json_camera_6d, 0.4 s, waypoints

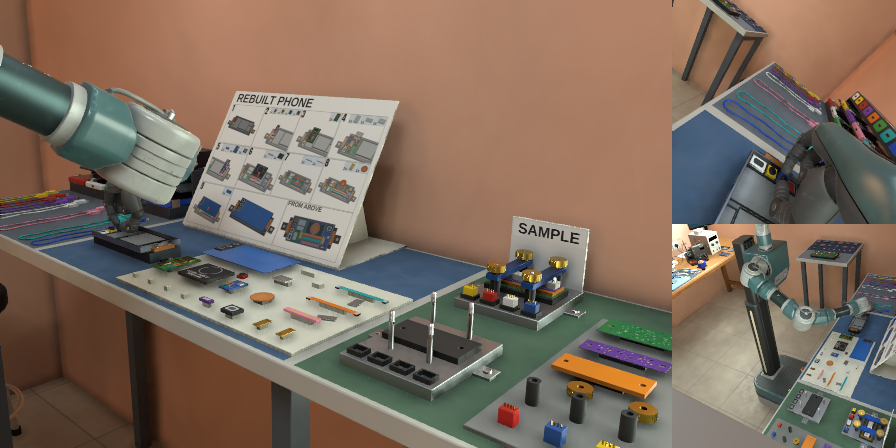R -399 9 1195, -22 90 39, -72 -41 55, 3, tips 18 33 107, 18 57 108, 7 45 64, -10 42 57, -22 41 53. Base. Camera 332, 1 -97 -25
{"arm": {"position": [-0.399, 0.009, 1.195], "rotation": [-0.655, 0.157, -0.739, -0.723, -0.414, 0.552], "gripper": 0.003, "thumb": [0.018, 0.033, 0.107], "index": [0.018, 0.057, 0.108], "middle": [0.007, 0.045, 0.064], "ring": [-0.010, 0.042, 0.057], "little": [-0.022, 0.041, 0.053]}, "base": [0.000, 0.000, 0.000]}

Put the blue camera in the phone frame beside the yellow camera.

{"arm": {"position": [-0.398, 0.009, 1.195], "rotation": [-0.662, 0.151, -0.734, -0.717, -0.414, 0.561], "gripper": 0.007, "thumb": [0.018, 0.031, 0.107], "index": [0.017, 0.062, 0.108], "middle": [0.007, 0.044, 0.069], "ring": [-0.010, 0.040, 0.061], "little": [-0.022, 0.040, 0.056]}, "base": [0.000, 0.000, 0.000]}
